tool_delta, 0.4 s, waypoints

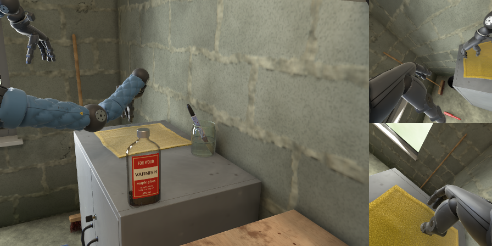R -242 375 1331, -2 100 3, -50 -3 86, 48, tips 17 14 124, 26 79 125, 6 79 125, -15 79 121. L -552 122 1225, 0 100 0, -31 0 -95, 96, tips 17 13 122, 29 -106 123, 6 -107 125, -18 -107 121. Camera 448, 1 29 96, 100 -2 0

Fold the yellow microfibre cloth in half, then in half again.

R474523554500500500499t500500500i500500500m500500500r500500500 L500499502
